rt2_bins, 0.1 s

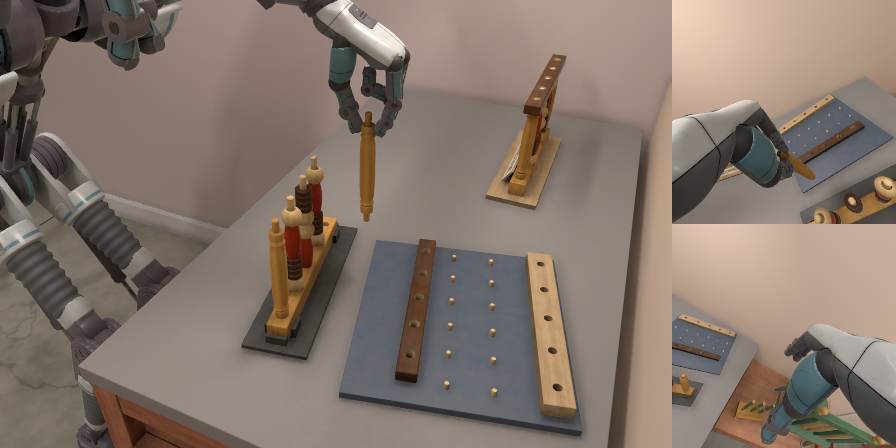R 644 -391 512, 0 0 -100, 100 0 0, 119, tips 21 -14 152, 30 130 154, 6 130 155. L 695 28 270, 1 -1 -100, -98 -22 -1, 4, tips 21 -41 152, 24 -75 154, 9 -56 78. Base. Camera 1012 -674 627, -38 73 -57, 89 46 0

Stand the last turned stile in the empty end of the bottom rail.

0 128 128 128 128 128 128 0 128 128 128 128 128 128 128 128 128 112 135 125 128 128 128 255 128 128 128 128 128 128 128 128 128 128 128 128
